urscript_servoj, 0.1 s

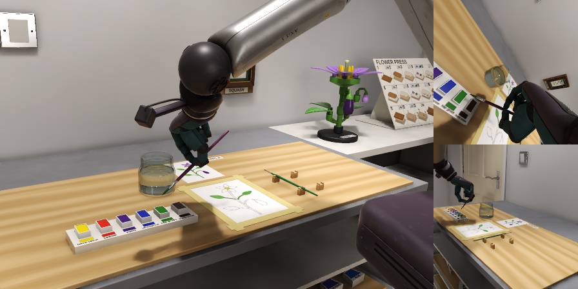R joints -16 48 62 105 86 -76 -91, 396 358 107, 16 -32 -93, 93 36 3, 0, tips 17 37 106, 19 53 109, 7 44 65, -10 42 58, -21 40 53. Torso joints 697. Base. Camera -306 469 359, 94 -20 -28, -19 -98 4
servoj([-0.2879, 0.8462, 1.0779, 1.8386, 1.4994, -1.3263, -1.5795])
rq_move(255)
set_thumb([0.017, 0.037, 0.106])
set_index([0.019, 0.053, 0.109])
set_middle([0.007, 0.044, 0.065])
set_ring([-0.010, 0.042, 0.058])
set_little([-0.021, 0.040, 0.053])
set_torso([0.697])
set_base([0.000, 0.000, 0.0000])

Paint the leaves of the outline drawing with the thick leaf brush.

servoj([-0.2652, 0.8736, 1.0796, 1.8959, 1.4674, -1.2796, -1.4635])
rq_move(254)
set_thumb([0.018, 0.040, 0.105])
set_index([0.020, 0.049, 0.106])
set_middle([0.006, 0.044, 0.065])
set_ring([-0.011, 0.043, 0.057])
set_little([-0.020, 0.040, 0.054])
set_base([0.000, 0.000, 0.0001])
